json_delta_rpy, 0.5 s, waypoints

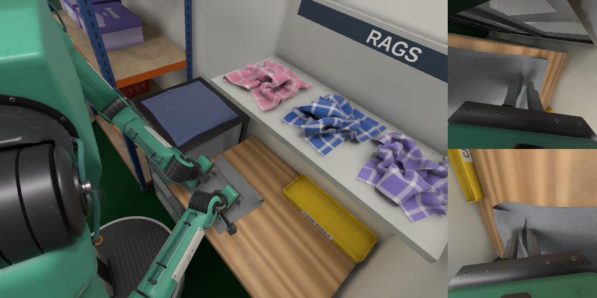R 482 -135 824, 70 13 -70, -69 -14 -71, 18. L 460 10 825, 69 14 -71, 70 14 70, 19. Base. Camera 188 -430 1575, 38 54 -76, 87 -48 9

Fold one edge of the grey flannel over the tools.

{"right": {"position": {"x": -35.2, "y": -12.9, "z": 24.6}, "rotation": {"roll": -1.8, "pitch": 10.1, "yaw": -0.2}, "grip": 0.22}, "left": {"position": {"x": -39.0, "y": -1.1, "z": 25.2}, "rotation": {"roll": -1.7, "pitch": 9.8, "yaw": -0.4}, "grip": 0.23}, "base": {"forward": 0.0, "left": -0.1, "turn_left": 0.0}}
